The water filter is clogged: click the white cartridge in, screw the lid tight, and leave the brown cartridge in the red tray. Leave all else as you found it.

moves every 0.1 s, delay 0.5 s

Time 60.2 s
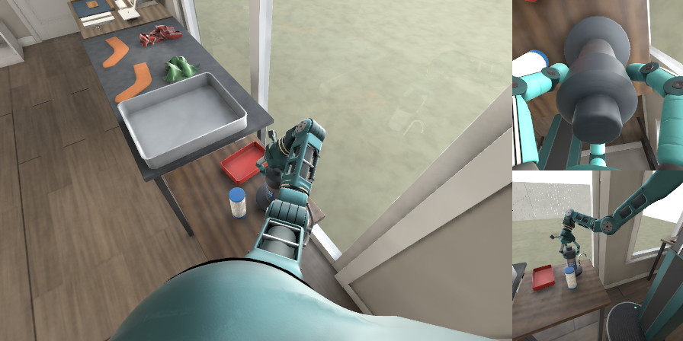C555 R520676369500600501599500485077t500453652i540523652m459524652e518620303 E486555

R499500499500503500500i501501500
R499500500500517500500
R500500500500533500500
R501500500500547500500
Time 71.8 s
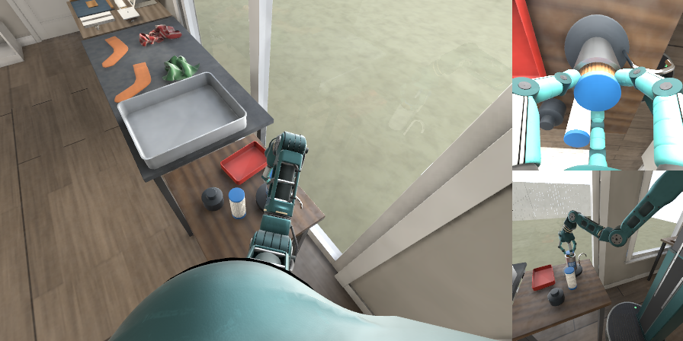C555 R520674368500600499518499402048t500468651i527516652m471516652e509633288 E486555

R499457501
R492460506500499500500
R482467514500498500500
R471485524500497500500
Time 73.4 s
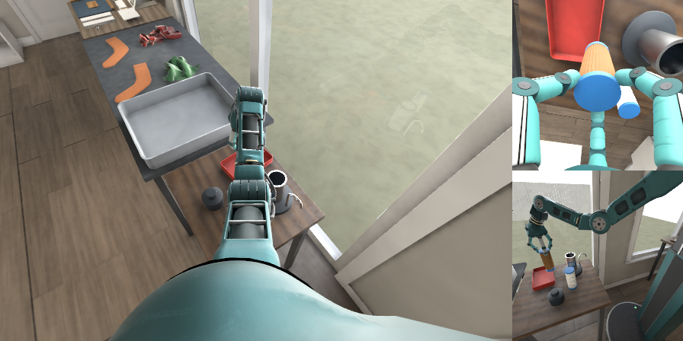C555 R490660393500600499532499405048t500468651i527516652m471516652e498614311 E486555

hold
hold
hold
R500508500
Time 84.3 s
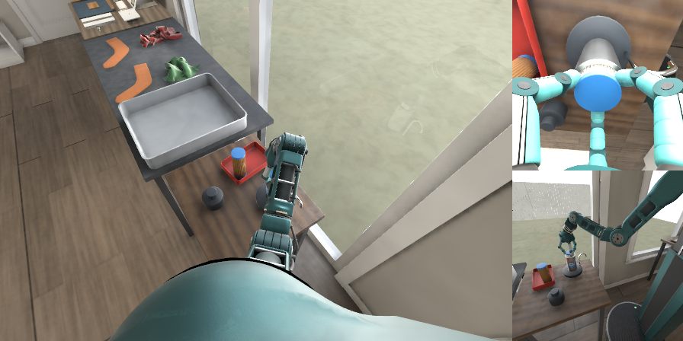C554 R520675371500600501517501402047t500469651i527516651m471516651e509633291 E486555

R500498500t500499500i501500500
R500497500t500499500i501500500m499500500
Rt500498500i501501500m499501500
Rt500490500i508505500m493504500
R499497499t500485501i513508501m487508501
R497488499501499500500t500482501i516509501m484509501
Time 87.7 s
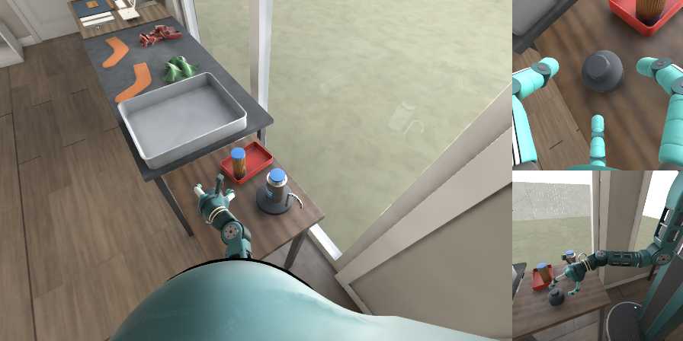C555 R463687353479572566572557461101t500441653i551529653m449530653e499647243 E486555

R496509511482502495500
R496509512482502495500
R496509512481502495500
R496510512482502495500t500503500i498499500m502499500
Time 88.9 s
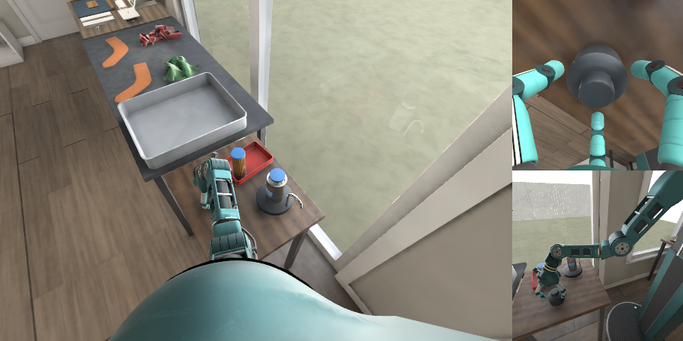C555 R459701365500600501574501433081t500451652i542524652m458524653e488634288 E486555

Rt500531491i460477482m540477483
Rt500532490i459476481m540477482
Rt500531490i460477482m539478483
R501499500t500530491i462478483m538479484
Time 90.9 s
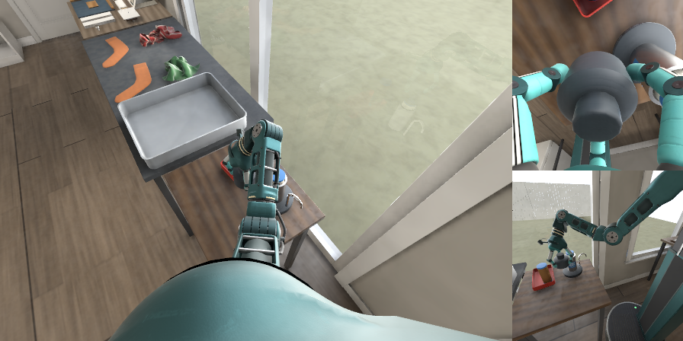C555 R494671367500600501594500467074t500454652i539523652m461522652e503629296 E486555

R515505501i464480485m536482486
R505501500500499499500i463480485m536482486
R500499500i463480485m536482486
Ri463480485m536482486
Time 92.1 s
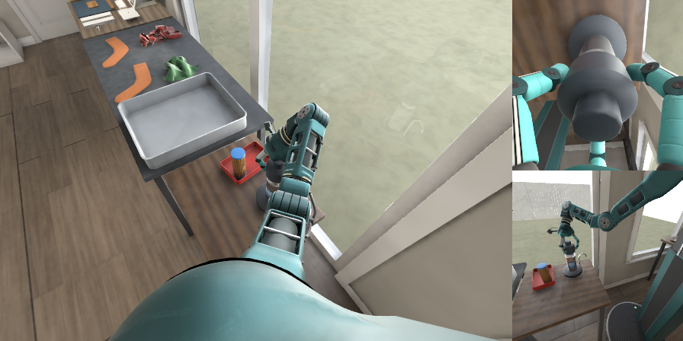C555 R520667369500600500600500492074t500454652i539523652m461522652e518618305 E486555

R497505499501497496500i463480485m536482486
R497504499500500496500i463480485m536483486
R498503499500500497500i463480485m536483486
R500502500i463480485m536483486
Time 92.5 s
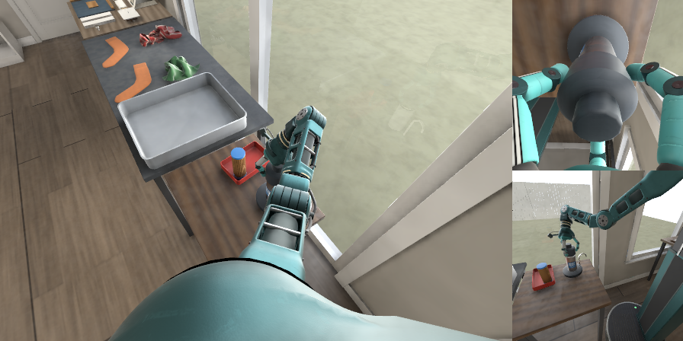C555 R520671369500600500599500510074t500454652i539523652m461522652e518616307 E486555

R502502501i463480485m536483486
R503501501i463480485m537483486
R503501501500500501500i463480485m536483486
R503501500500500503500i463481485m537483486
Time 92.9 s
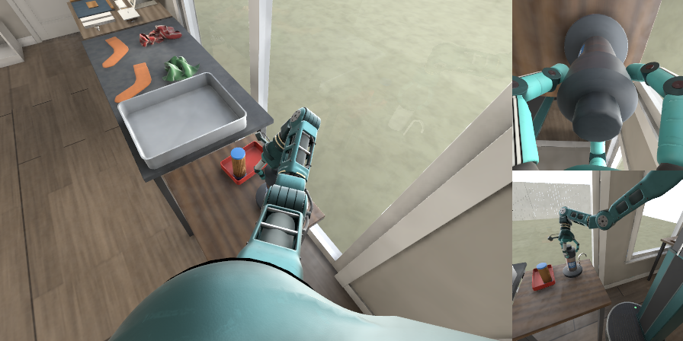C555 R519673369505600500599495516074t500454652i539523652m461523652e516616308 E486555

R502501500500500504500i463481485m537483486
R501503500500500503500i463481485m536483486
R500504500500500502500i463481485m536483486
R500503500i463481485m536483486
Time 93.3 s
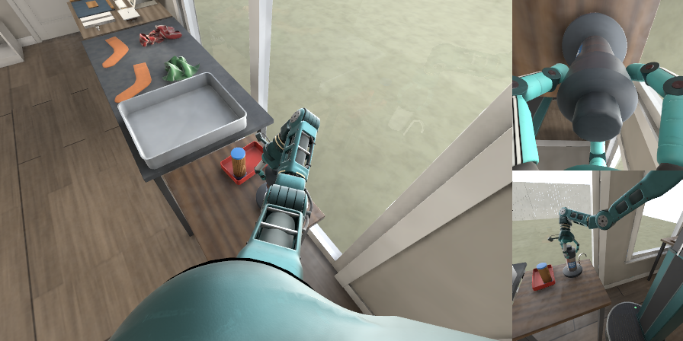C555 R520674369505600501599495516074t500454652i539523652m461522652e516616308 E486555

Ri463481485m537483486
Ri463481485m537484486
Ri463481485m537484486
R500502501500502500500t500525493i466483487m534485488
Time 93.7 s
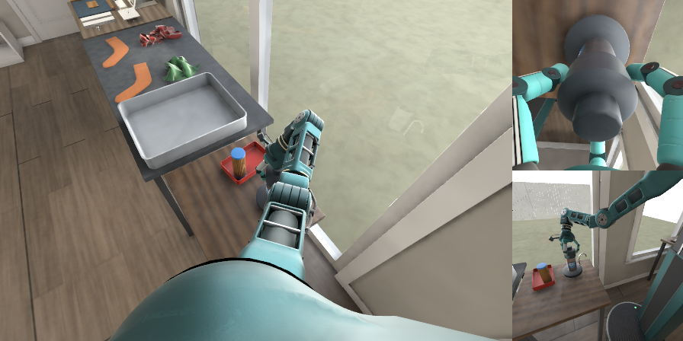C555 R520675369500600500599499516074t500454652i539523652m461522652e518614308 E486555

R500502501500514500500t500521495i470485490m530488491
R501502501500528500500t500518496i474487492m527490493
R501502501500543500500t500516497i476489493m524492494
R501502501500553500500t500515497i478490494m523493495
R501502501500558500500t500514498i479490495m521493496
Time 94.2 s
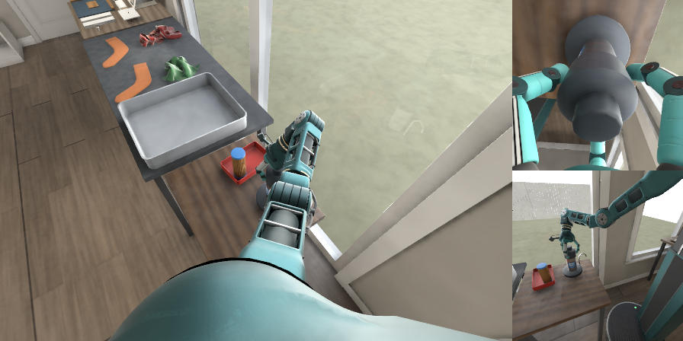C555 R520675369500600500599500516074t500454652i539523652m461522652e518614309 E486555

R501503501500559499500t500510499i485493497m516495497
R500503501500559499500t500503499i495498499m506498499
R500503501501557499500t500499500i501500500m500500499
R500503501501549500500t500499500m499500500
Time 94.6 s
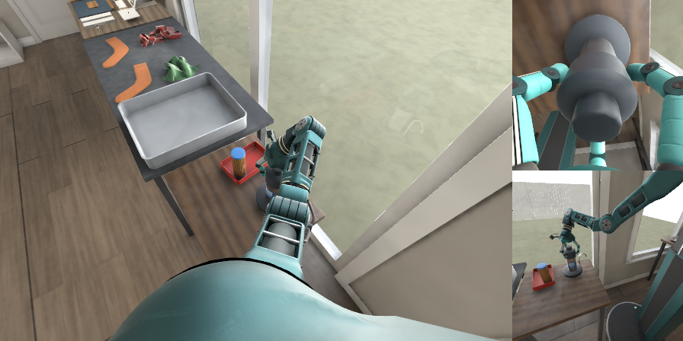C555 R520675369500600500596500471075t500454652i539523652m461523652e518620303 E486555

R500502501501536500500t500498500i501501500m499501500
R500501501500509499500t500498500i502501500m499501500
R500500501500482499500t500497500i503502500m498501500
R500500500500460500500t500498500i502501500
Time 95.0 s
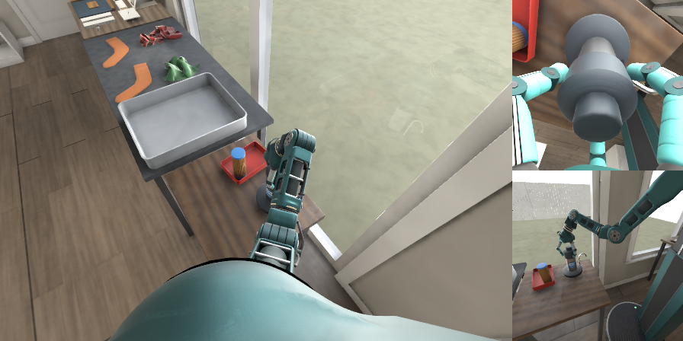C555 R520675369500600499543499410077t500453652i540523652m460523652e512631293 E486555

R501500499500448500500
R501500500500443500500
R500499501500442501500
R500499501500442501500i501501500
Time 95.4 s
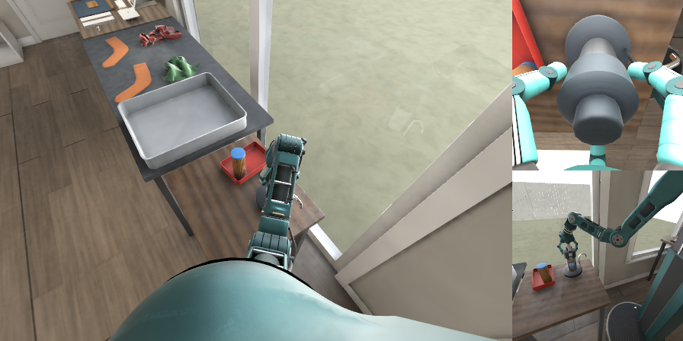C555 R520676369500600500511500401082t500450652i542524652m457525652e508634289 E486555

R500499501500444501500t500503501i498499501m503499501
R500499501500452501500t500505501i496497501m505497501
R500499500500465501500t500505500
R500500500500492500500t500500499i496497500m500500499
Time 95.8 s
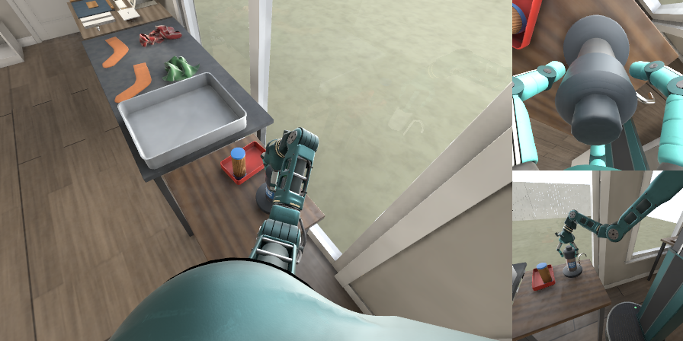C555 R520676369501600500575499434085t500449652i543525652m456525652e513629294 E486555

R500500500500519500500t500503499i497498499m504498499
R500500500500541500500t500509499i491495498m511494498
R500500499500553500500t500514498i486492496m517490496
R500499499500558500500i486492497
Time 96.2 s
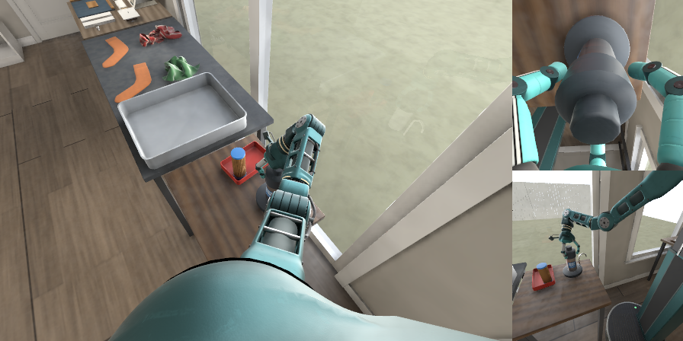C555 R520676369500600500600500502080t500452653i541524653m458524653e518618305 E486555

R499499500500558500500t500510499i490494498m513493498
R499499500500557499500t500503500i497498500m504498500
R499499500500556499500t500499500i501500500m499500500
R499499501501548500500t500498500i501501500m499501500
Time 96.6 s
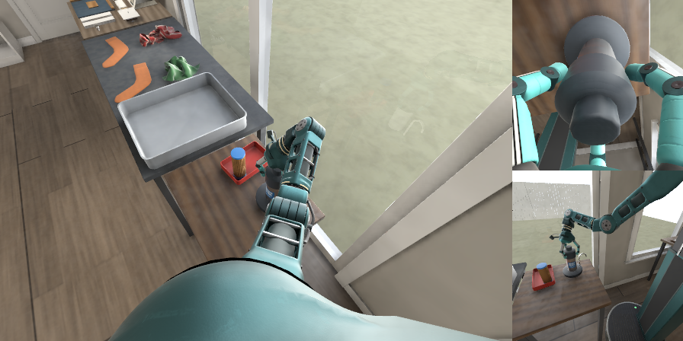C555 R520676369500600500595500470076t500453652i538522652m459524652e517621303 E486555

R499499501501535500500t500498500i502501500m498501500
R499500501500508499500t500497500i502501500m498501500
R499501500499482499500i502501500
R500501500499460500500
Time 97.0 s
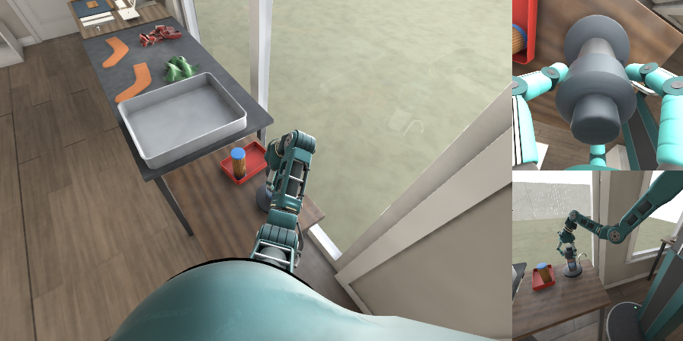C555 R520676369500600499542499409077t500453652i539522652m458524653e512631292 E486555

R501500500500448500500
R501500500501443500500
R500500500500442501500i502501500
R500500500500442501500
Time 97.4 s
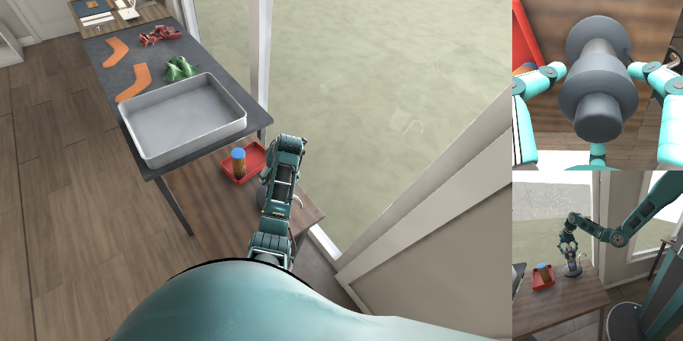C555 R520676369500600500511500401083t500450652i542524653m456525653e508634289 E486555

R500499501500444501500t500503500i497498500m502499500
R500499501500453501500t500505500m504498500
R500499500500466500500t500505500i496497500
R500500499500492500500t500500501i496498500m504497500
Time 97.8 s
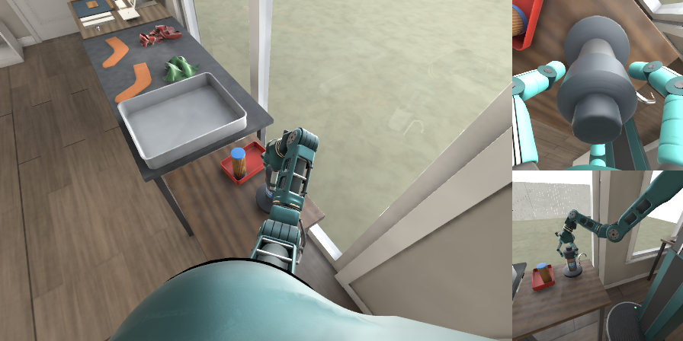C555 R520676369501600500574500433085t500449652i542524652m455526652e513629294 E486555

R500500500499519500500t500503500
R501500500499541500500t500508498i491495498m510494498
R500500499500552500500t500513498i485491497m516491497
R500500499500557499500t500513497i485491496m517490496
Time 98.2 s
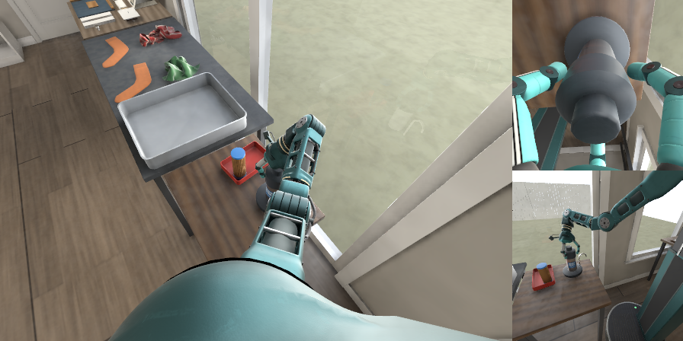C555 R520676369500600500600500500080t500452652i541523653m457525653e518618305 E486555

R500500500500558499500t500510499i489493498m512493498
R499500500500558500500t500503500i496498500m504498500
R499499500501556500500t500499500i501500500m499500500
R499499500501547500500t500498500i501501500m499501500
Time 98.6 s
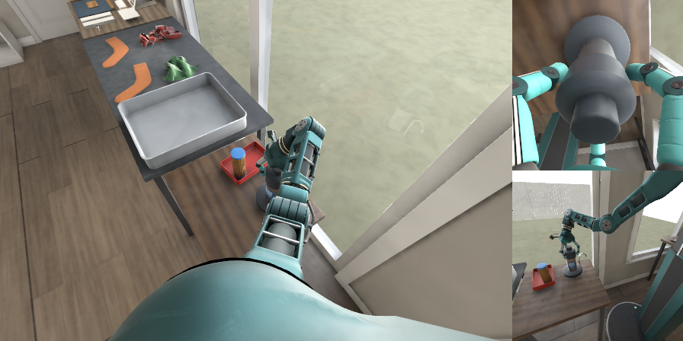C555 R520676369500600499595500469077t500453652i539522652m458524652e517621303 E486555

R499500501500534499500t500498500i502501500m498501500
R499500501500508499500t500497500i502501500m498501500
R499500500500481500500i502501500m498501500
R500500499500460500500m499500500
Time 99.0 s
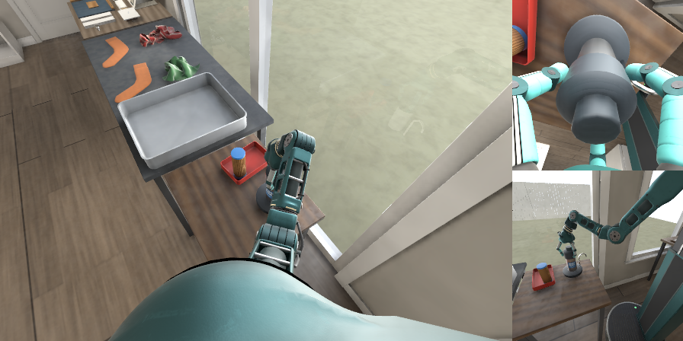C555 R520676369500600499541500409077t500453652i539523653m458524653e512631292 E486555

R501500500500448500500
R501500500500443500500i502501500
R500500501500442501500
R500500501500442501500
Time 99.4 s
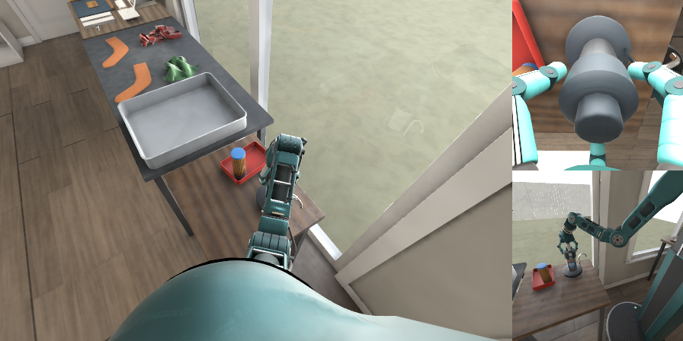C555 R520676369500600500510500401083t500450652i542524653m456526653e508634289 E486555

R500499501500444501500t500503500i497498500m502499500
R500499500500452501500t500505500i496498500m504498500
R500499500500463500500t500505500i496498500m504498500
R500500500500480500500t500501500i496497500m504497500
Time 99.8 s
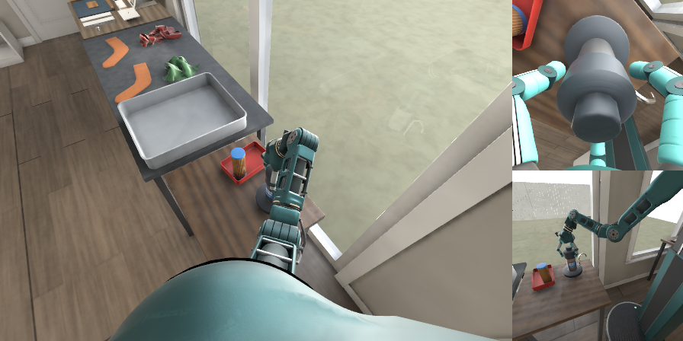C555 R520676369501600500574499433085t500449652i543525653m455526653e513629294 E486555

Rt500501500i499499500m501499500
Rt500506499i493496499m507496499
R500500500500500500500t500511498i488493497m513492497
Rt500514497i485491496m517490496
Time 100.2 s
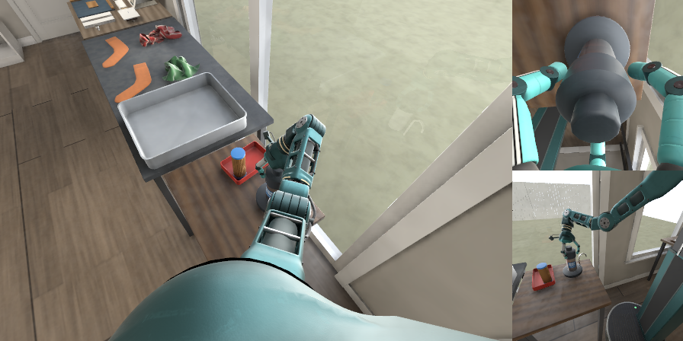C555 R520676369500600500600500501080t500452653i541524653m457525653e518618305 E486555

R500499500500502500500m516491497
R500499500500513500500t500513498
R501499500500526500500
R501499499500541499500
R500500499500552499500
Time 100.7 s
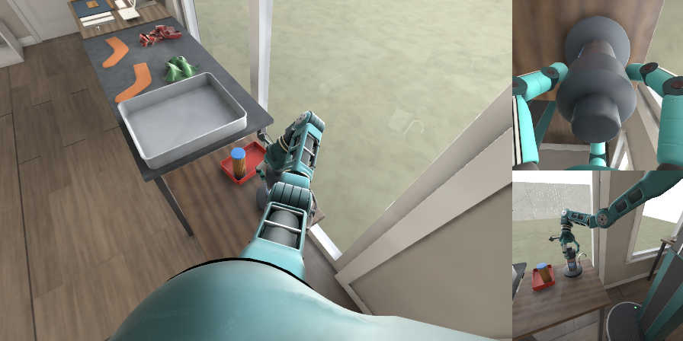C555 R520676369500600500599500512077t500453652i539522652m459524652e518614308 E486555

R500500500500557500500
R500499500500558500500t500510499i490494498m512493498
R499499500500558500500t500503500i496498500m504497500
R499499500500556500500t500499500i501500500m499500500
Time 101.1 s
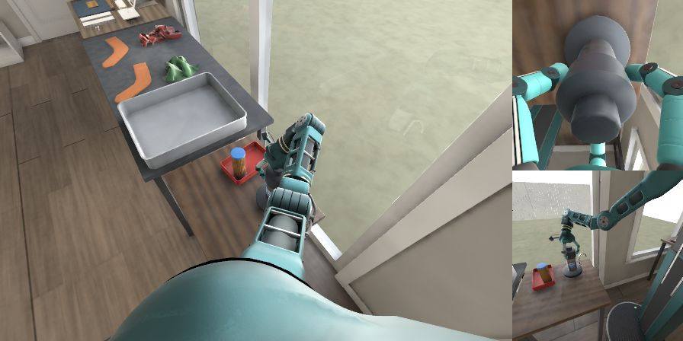C555 R520676369500600500600500494076t500453652i538522652m459524652e518618305 E486555

R499499500501547500500t500498500i501501500
R499500501500534499500t500498500i501501500m499501500
R499501501500507499500t500497500i502501500m499501500
R499500500500480499500i502501500m498501500
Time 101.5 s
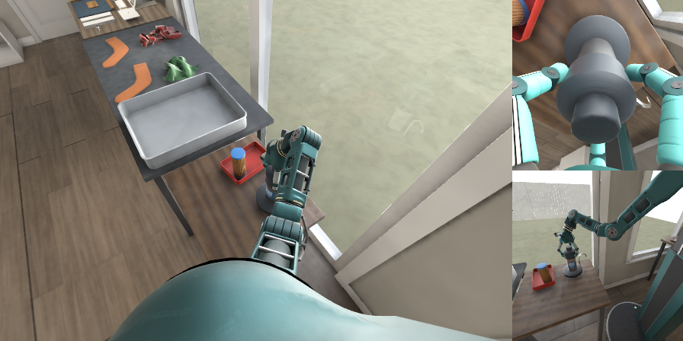C555 R520676369500600499567500426076t500453652i538522652m459524652e513629294 E486555

R500500499499459500500
R501500500499448500500m499500500
R501501500500443501500i502501500
R500500500500442501500
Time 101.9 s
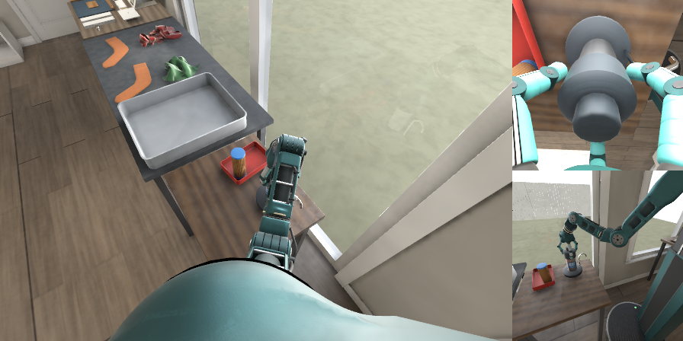C555 R520676369500600500506500400080t500451652i540523652m457525653e508634289 E486555

R500500500500442501500
R500499501500443501500t500503500i497498500m502499500
R500499501500452501500t500505500i496497500m504498500
R499499500500465500500t500505500
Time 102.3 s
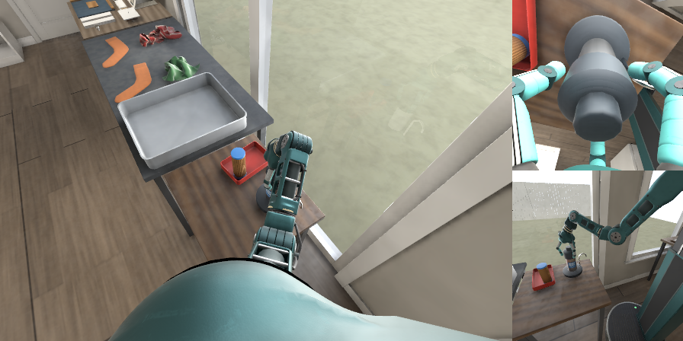C555 R520676369501600499551499414084t500449652i542524652m455526653e512631292 E486555

R500500499500492500500t500500501i496498500m504497500
R500500499500520500500t500502500
R501500500500541500500t500508499i492495499m509495499
R500500500500552500500t500513497i487492497m514492497
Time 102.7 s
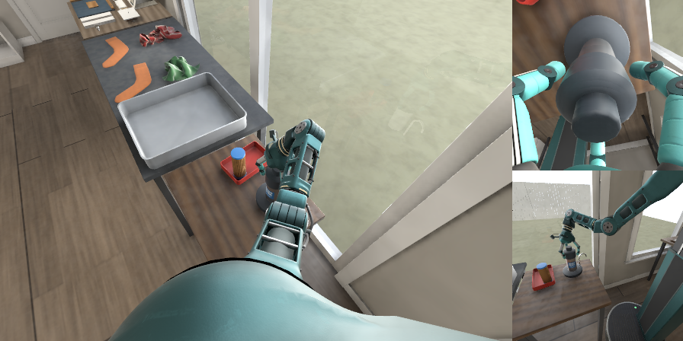C555 R520676369500600500598500479085t500449652i543525652m456526653e517621303 E486555

R500500500500557500500t500514497i485491496m516491496
R499500500500559500500t500510499i489494498m512493498
R499500500500558500500t500503500i497498500m504498500
R499500500500556500500t500499500i501501500m499500500
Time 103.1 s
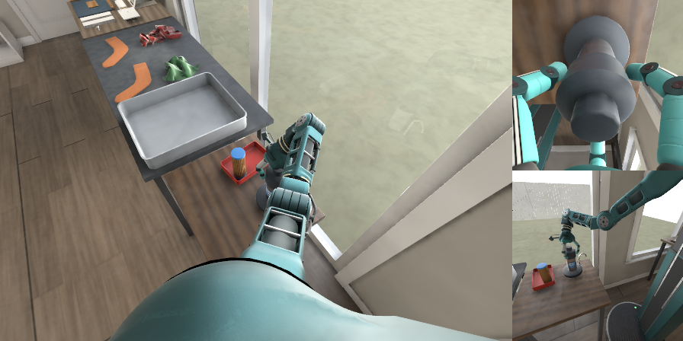C555 R520676369500600500600500496079t500451653i539523653m458524653e518618305 E486555

R499500501501548500500t500498500i501501500m499501500
R499500501501535499500t500498500i502501500m498501500
R499500501500508499500t500497500i502501500m498501500
R499500500499480500500i502501500m498501500
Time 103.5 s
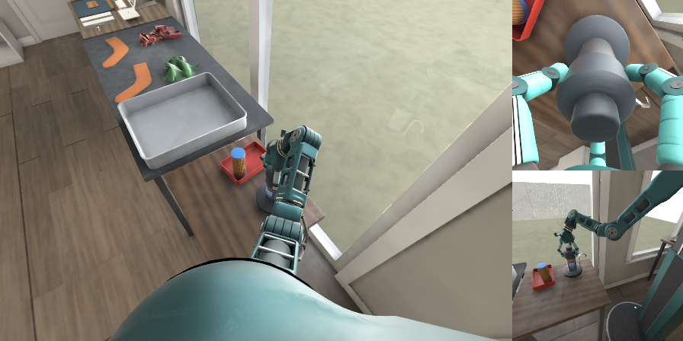C555 R520676369500600499567499426076t500453652i538522652m459524653e514629294 E486555

R500500500499459500500i502501500m499501500
R501500500500448500500
R501500500500443500500
R500500500500442501500i502501500
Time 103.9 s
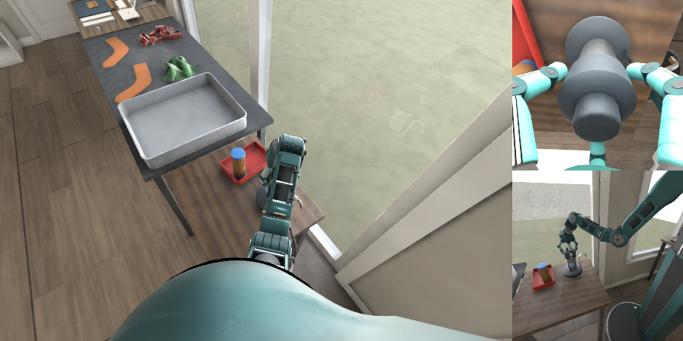C555 R520676369500600501506501400081t500451653i540523653m456525653e508634289 E486555

R500500500500442501500
R500500501500444501500t500503500i497498500m502499500
R500499501500452501500t500505500m504498500
R500499500500465501500t500505500i496498500
